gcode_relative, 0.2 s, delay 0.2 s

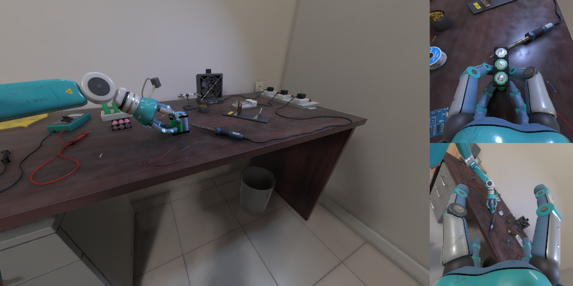R 430 -112 1068, -9 99 -7, 100 8 -1, 126, tips 0 -73 123, 72 0 123, 0 72 123, -72 0 123. L 485 407 801, 71 -40 -58, 0 -82 57, 28, tips 0 20 124, 21 0 123, 0 -21 123, -21 0 123. Camera 155 47 990, 74 45 -49, 52 -86 0

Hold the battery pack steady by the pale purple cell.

T2 G91 G1 X0.0 Y0.0 Z0.0 A0.0 B0.0 C0.0 S9.4
T2 M100 (thumb) 0.0 -5.9 -2.6
T2 M100 (index) -8.5 0.0 -3.9
T2 M100 (middle) 0.0 8.9 -4.2
T2 M100 (ring) 8.5 0.0 -3.9
